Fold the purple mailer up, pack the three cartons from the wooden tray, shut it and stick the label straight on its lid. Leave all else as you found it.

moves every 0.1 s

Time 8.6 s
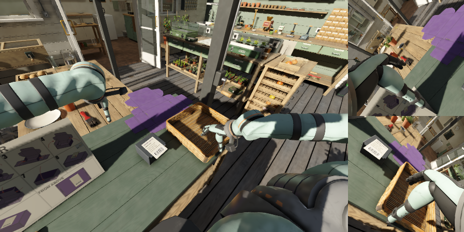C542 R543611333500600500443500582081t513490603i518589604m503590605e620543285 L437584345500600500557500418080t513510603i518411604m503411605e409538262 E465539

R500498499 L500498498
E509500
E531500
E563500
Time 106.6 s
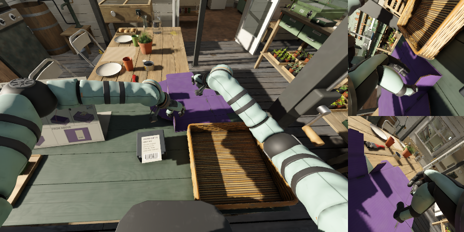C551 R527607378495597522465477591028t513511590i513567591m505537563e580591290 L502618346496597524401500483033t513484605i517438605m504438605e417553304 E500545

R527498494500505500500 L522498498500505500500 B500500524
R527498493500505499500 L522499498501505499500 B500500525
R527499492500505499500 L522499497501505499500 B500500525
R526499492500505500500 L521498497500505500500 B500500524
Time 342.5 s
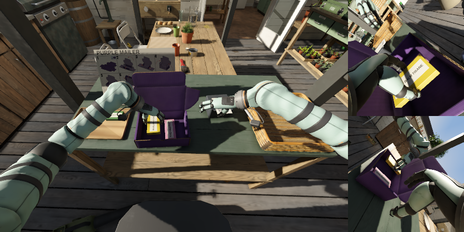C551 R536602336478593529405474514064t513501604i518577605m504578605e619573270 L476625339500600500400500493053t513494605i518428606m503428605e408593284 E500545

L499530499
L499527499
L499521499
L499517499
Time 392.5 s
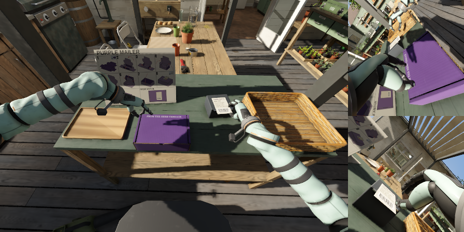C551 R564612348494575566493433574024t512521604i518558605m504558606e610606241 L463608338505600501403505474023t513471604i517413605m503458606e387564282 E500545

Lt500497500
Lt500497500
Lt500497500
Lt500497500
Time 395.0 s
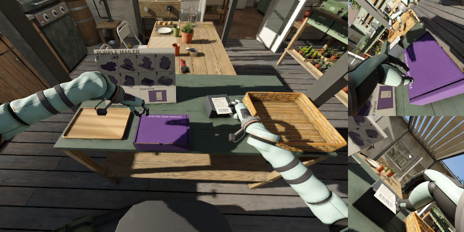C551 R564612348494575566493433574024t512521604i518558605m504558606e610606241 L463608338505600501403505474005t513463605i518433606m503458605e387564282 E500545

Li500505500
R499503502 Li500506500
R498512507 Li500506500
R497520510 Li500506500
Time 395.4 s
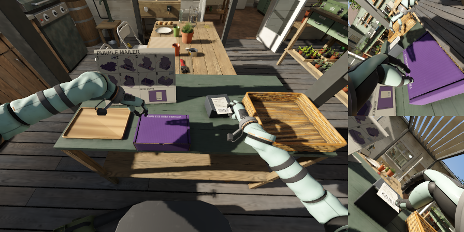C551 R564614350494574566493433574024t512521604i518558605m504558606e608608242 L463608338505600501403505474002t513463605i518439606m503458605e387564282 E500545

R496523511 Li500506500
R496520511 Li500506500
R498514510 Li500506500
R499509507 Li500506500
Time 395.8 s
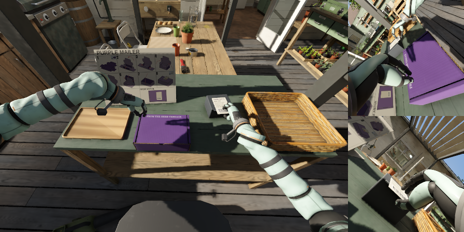C551 R562624355494574566493433574024t512521604i518558605m504558606e603611244 L464608338505600501403505474000t513463605i518447606m503458605e387564282 E500545

Li500506500
R500499500 Li500506500
Li500507499
Li500507499
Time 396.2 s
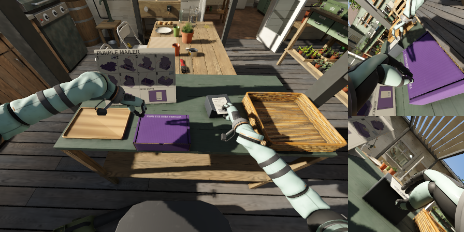C551 R562625356494575566493433574024t512521604i518558605m504558606e602612245 L464608338505600501403505474000t513463605i518454606m503458605e387564282 E500545

Lt501490496i499507497m501504498
Lt500494498i499503498m501502499
R501499499 Lt500496499i500501499
Lt500496499i500502499
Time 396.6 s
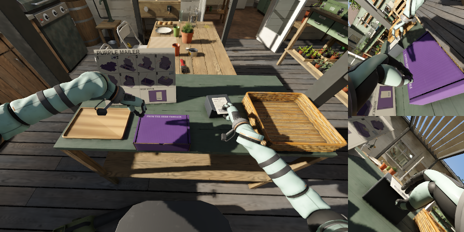C551 R562625356494575566493433574024t512521604i518558605m504558606e602612245 L464608338505600501403505474000t513463604i518454605m504459605e387564282 E500545

Lm500501500
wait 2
Rt500504500i500496500m500494499
hold
Rt500504500i500495500m500495500
Rt500503500i500495500m500496500
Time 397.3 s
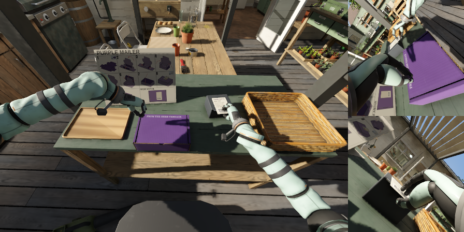C551 R563625356494575566493433574016t512524604i518554605m504552605e602612244 L464608338505600501403505474000t513462604i518454605m504458605e387564282 E500545

Rt500503500i500495500m500496500
Rt500503500i500495500m500495500
Rt500504500i500495500m499500500
Ri500495500m500501500
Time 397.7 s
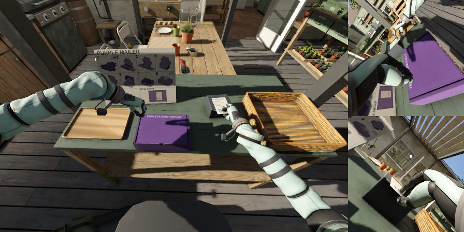C551 R563625356494574567493433574009t512527604i518548606m504550606e602612245 L464608338505600501403505474000t513462604i518454605m504458605e387564282 E500545

Rt500504500i500497500
Rt500505500i500500499
Rt500503499i500496498m500498499
Rt501507498i499493498m500497499 Lt500497498
Rt501507497i499492498m500497499
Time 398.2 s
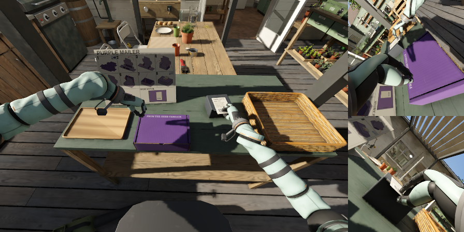C551 R563625356494574567493433574007t512529605i518547605m504549605e602612245 L464608338505600501403505474000t513462604i518454605m504459605e387564282 E500545

Ri499494498
Rt501506498 Lt500497499
Ri500494498
Lt500496499
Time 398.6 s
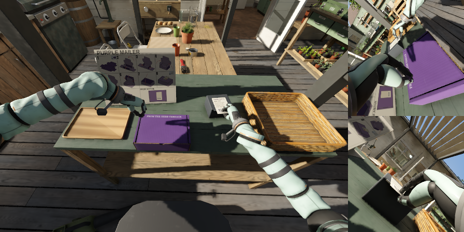C551 R563624356494574567493433574005t513530604i518547606m504549605e602612245 L464608338505600501403505474000t513463604i518454605m504459605e387564282 E500545

Rt501507498i500493497
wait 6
R500497502
R499492509
R499487512
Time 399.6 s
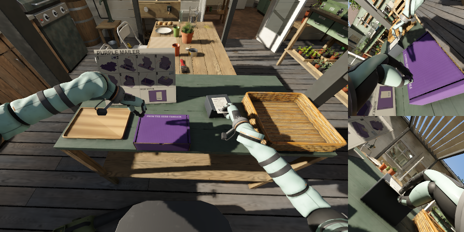C551 R562623358494574567493433574003t513530604i518543604m504548604e602611247 L463608338505600501403505474000t513463604i518454605m504459605e387564283 E500545

R499487511i499498500
R499487505t500504499e505493510
R499484503m500499500e506492509
R500481503i500496499e504492511
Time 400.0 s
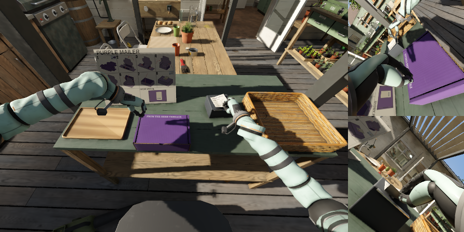C551 R562617361494575566493433574000t512534603i517543605m504548604e604608251 L464608337505600501403505474000t513463604i518454605m504459605e387564282 E500545

R500482505e503492512
R499483507m500499500e502492513
R499483508m500498499e502493513
R499482507t501504499e502492512
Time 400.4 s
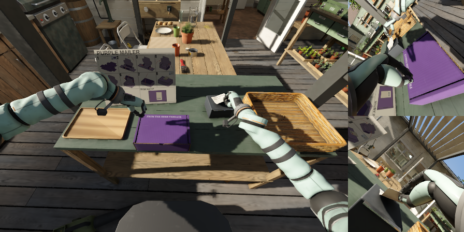C551 R562610364494575566493433574000t512533603i518542605m504547605e606605256 L463608338505600501403505474000t513463604i518454605m504459605e387564282 E500545

R500481505e503492511
R500478503m500499500e503491511
R500478501e504491510 Lt500497499
R500475499e505490508
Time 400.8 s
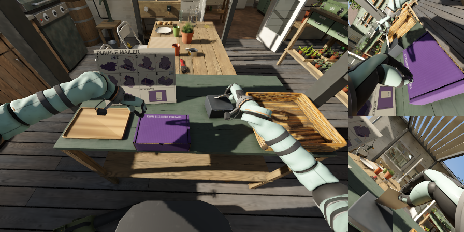C551 R562602366494575566493433574000t512533603i518542605m504547605e607601260 L464608338505600501403505474000t513463604i518454605m504459605e387564282 E500545

R500472496i500496499m500498499e506489507
R495477486501501500500t500504499e504495501
R485490470502501500500e497510489
R477499459502501500500
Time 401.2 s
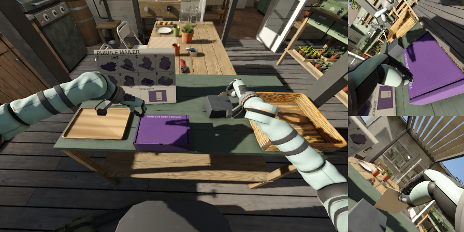C551 R559594359495574567494432573000t512533604i518542605m504546604e609600259 L463608337505600501403505474000t513463604i518454605m504459605e387564282 E500545

R475501456502501500500
R473502456502501500500
R471503457503501500500
R468503460503501500500e476522481
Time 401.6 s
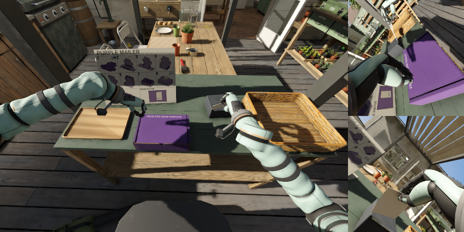C551 R547595341496571570495430571000t512533604i518542605m504546604e601611249 L463608338505600501403505474000t513463604i518454605m504459605e387564282 E500545

R464502465503501500500
R459502472504501500500
R454501482504502500500e457519499
R451501490504502500500i499496498e455515507
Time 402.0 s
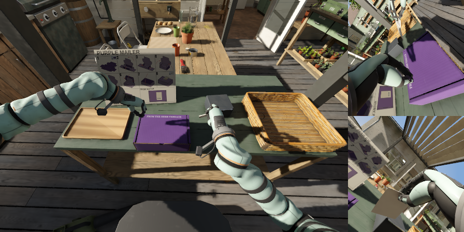C551 R530596329498567574497426567000t512533604i518542605m504546604e585621245 L464608338505600501403505474000t513463604i518454605m504459605e387564282 E500545

R449501496505502500500e456511510
R449501499505501501500e457507511
R450502499505501501500e459503510
R451504498505501500500e461501509
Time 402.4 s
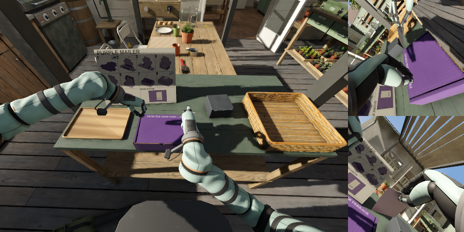C551 R508597328500562579500421562000t512533604i518542605m504546604e566624248 L464608338505600501403505474000t513463604i518454605m504459605e387564282 E500545

R451505498505501500500e461498508
R461504499503501501500e469497507
R481501499
hold
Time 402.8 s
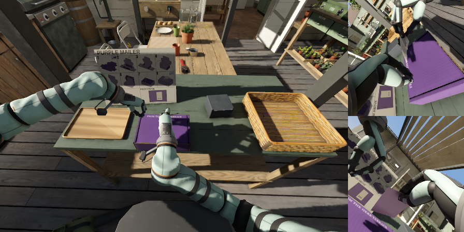C551 R492599328502558582501418558000t512533604i518542605m504546604e554623251 L464608338505600501404505474000t513463604i518454605m504459605e387564282 E500545

hold
R502499499501500500500
hold
R501499499500500502500
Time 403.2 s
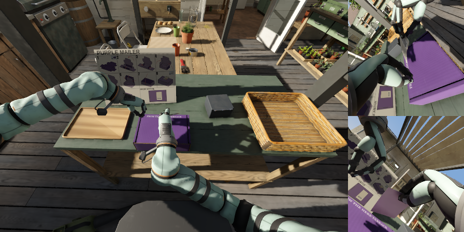C551 R491599328502557582501418557000t512533604i518542605m504546604e553623251 L464608338505600501403505474000t513463604i518454605m504459605e387564282 E500545

R502501499500500507500
R503502499500501511500
R503502499500502513500 Lt500496499
R502502499500501513500
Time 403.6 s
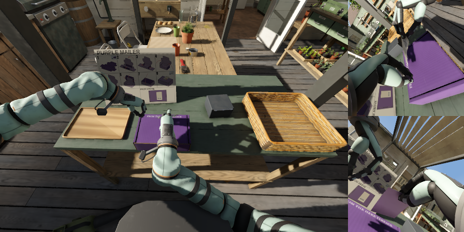C551 R492600328495557582513419557000t512533604i518542605m504546604e553624248 L464608338505600501403505474000t513463604i518454605m504459605e387564282 E500545

R502502499501501512500
R502502499501501510500
hold
hold
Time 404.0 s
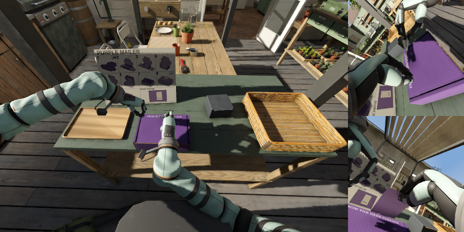C551 R492601328487555582525421557000t512533604i518542605m504546604e552624245 L464608338505600501403505474000t513462604i518454605m504459605e387564282 E500545

Rt501504499m500497499
hold
hold
R502499498
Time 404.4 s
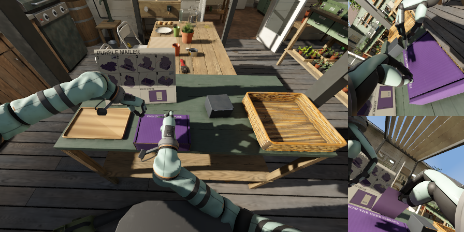C551 R492601328488555582525421557000t512533604i518542605m503545604e552624245 L464608338505600501403505474000t513462604i518454605m504459605e387564282 E500545

hold
hold
hold
R501502499500499499500 Li500502499
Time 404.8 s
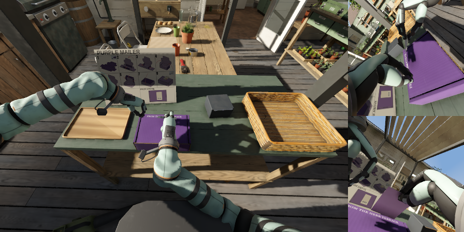C551 R492601328488555582525421557000t512533604i518542605m503545604e552625245 L464608338505600501403505474000t513462604i518454605m504459605e387564282 E500545

R501506499500497498500
R501509498500498498500
R501511498e506500501 L503499499
R501513497 L515500497
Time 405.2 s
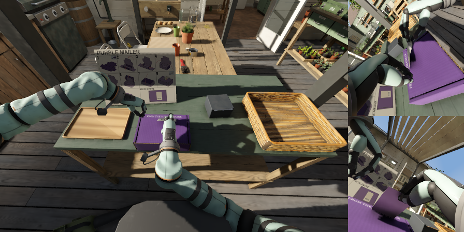C551 R492606328487556582521421557000t512533604i518542605m503545604e555625245 L464608338505600501403505474000t513462604i518454605m504459605e387564282 E500545

R501515496 L528501496500501500500t500497499
R501516493 L533502495
R501516489 L534502495
R501516487 L534502495
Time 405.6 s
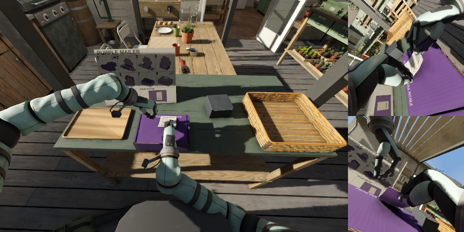C551 R492613325487556582522421557000t512533604i518542605m503545604e557626242 L477610336505600501403505475000t513462604i518454605m504459605e394566288 E500545

R501515487 L533502495500501500500
R501514489 L531503495
R501511491 L527506496i500503499
R500505494 L517511497501500500500
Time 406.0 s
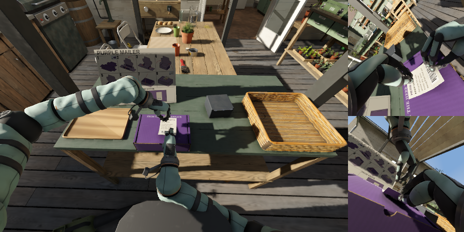C551 R492620321487556582522421557000t512533604i518542605m503545604e559626237 L490612335505600500403505476000t513462604i518454605m504459605e403569294 E500545

R500501497 L506513498t500496499
L501508499
L500502499
hold
